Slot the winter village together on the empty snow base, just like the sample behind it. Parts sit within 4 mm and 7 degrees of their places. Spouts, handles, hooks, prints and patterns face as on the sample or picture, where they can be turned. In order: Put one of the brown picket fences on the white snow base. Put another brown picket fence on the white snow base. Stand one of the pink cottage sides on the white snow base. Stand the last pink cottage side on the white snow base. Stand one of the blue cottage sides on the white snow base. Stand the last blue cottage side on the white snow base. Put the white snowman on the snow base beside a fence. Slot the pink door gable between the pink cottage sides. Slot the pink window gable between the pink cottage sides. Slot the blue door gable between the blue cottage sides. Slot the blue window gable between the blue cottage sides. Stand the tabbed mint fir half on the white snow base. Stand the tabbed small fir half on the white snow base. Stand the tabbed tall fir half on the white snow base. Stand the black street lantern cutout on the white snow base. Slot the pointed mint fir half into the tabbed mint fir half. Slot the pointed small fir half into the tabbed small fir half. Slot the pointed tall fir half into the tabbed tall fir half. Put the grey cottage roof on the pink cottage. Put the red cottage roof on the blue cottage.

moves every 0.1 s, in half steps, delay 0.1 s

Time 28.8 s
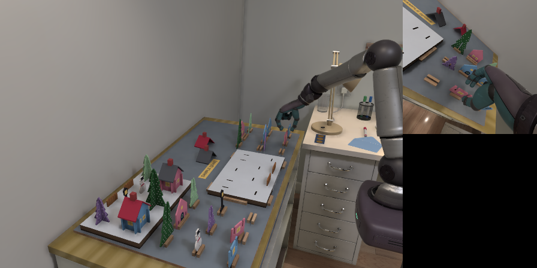C523 R593639582500600500409500540031t515524624i524569625m507570625r490540566l479539560e636546497

hold
hold
hold
hold
R500498496
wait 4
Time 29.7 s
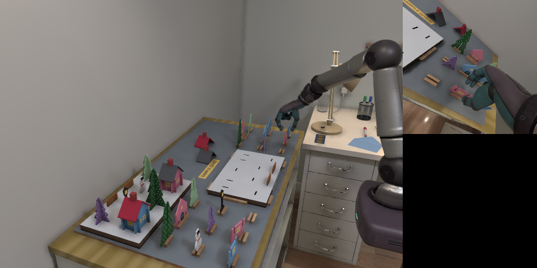C523 R593639582500600500409500541031t515524624i524569625m507570625r490540566l479539560e636546497

R500518498498500502500t500505500i499495500m500495500
R500536498
R500546498t500505500i500495500m500495500
R500540498t500504500i500495500m500495500
R500526498t500504500i500495500m500495500
